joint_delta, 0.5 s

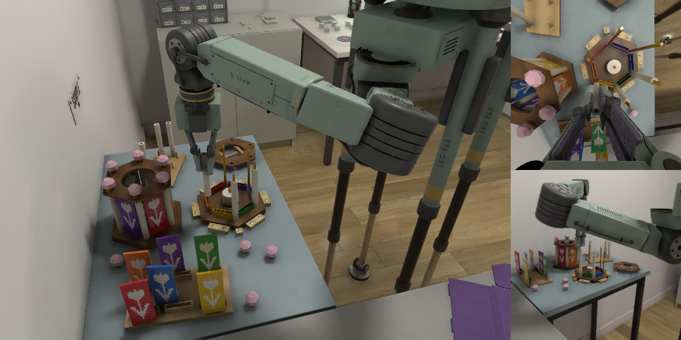R joints -40 106 73 115 69 98 49, 612 -148 162, 0 0 -100, -78 62 0, 10. Torso joints 618. Base. Camera 958 420 617, -53 -61 -59, -76 66 -1

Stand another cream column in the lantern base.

R497477539531545468489490 B500500500
